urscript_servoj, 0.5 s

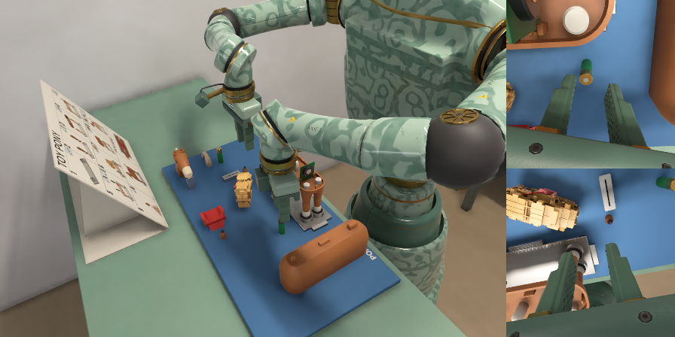R joints 88 35 -79 112 -138 120 36, 447 -124 138, 0 1 -100, -1 -100 -1, 30. L joints 103 23 -106 100 118 -90 86, 473 76 91, -1 1 -100, 28 96 1, 30. Torso joints 283. Base. Camera 740 538 657, -32 -70 -64, -87 48 -8
servoj([1.5446, 0.6046, -1.3874, 1.9507, -2.4000, 2.0868, 0.6225]) # right
rq_move(185) # right
servoj([1.8014, 0.4037, -1.8479, 1.7414, 2.0547, -1.5743, 1.5070]) # left
rq_move(185) # left
set_torso([0.283])
set_base([0.000, 0.000, 0.0000])

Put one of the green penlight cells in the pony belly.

servoj([1.4685, 0.8429, -1.4113, 1.8790, -2.3776, 1.9271, 0.4051]) # right
servoj([1.7921, 0.3929, -1.8509, 1.7379, 2.0350, -1.5588, 1.5291]) # left
set_base([0.000, 0.000, -0.0001])
